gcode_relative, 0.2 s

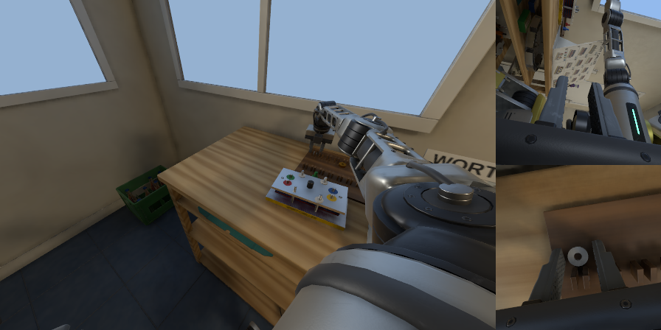R 391 -740 802, 7 -20 -98, -95 -32 0, 33. L 302 103 879, -32 -95 0, -1 0 100, 25. Base. Camera 105 -58 1205, 60 -54 -59, -67 -75 0

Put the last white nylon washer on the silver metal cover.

T1 G91 G1 X-0.4 Y-0.3 Z-0.1 A0.0 B-0.1 C0.5 S0.0
